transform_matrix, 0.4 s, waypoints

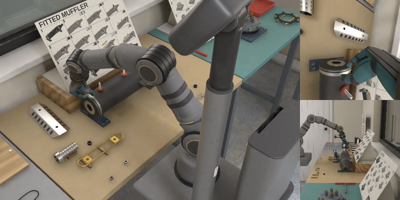R 540 48 955, -12 -58 -81, 76 47 -45, 14, tips 13 21 104, 13 58 105, 5 37 62. Base. Camera -328 648 1828, 51 -55 -66, -74 -68 0
matrix: -0.633 0.765 -0.119 0.540 0.671 0.466 -0.577 0.048 -0.386 -0.445 -0.808 0.955; gripper: 0.014; thumb: 0.013 0.021 0.104; index: 0.013 0.058 0.105; middle: 0.005 0.037 0.062
base: 0.000 0.000 0.000

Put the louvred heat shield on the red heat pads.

matrix: -0.969 0.093 0.227 0.549 -0.093 0.717 -0.691 0.081 -0.227 -0.691 -0.687 0.931
